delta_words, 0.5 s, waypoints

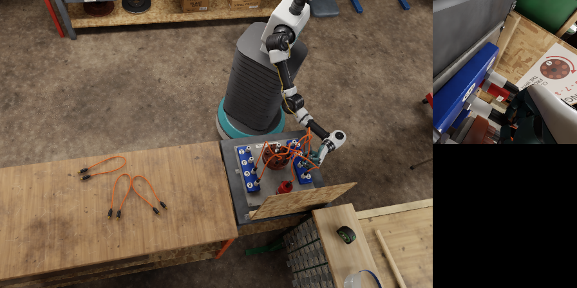R 568 1430 652, -98 18 -2, 2 1 -100, 0, tips 16 37 106, 18 59 108, 7 44 74, -10 40 66, -22 39 60. Base. Camera 2387, 9 89 45, 100 -10 0

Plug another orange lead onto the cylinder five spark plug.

R down 4 tipaway 0 open 1t507529477i507471476m500501494r500500495l501501495 B500500500
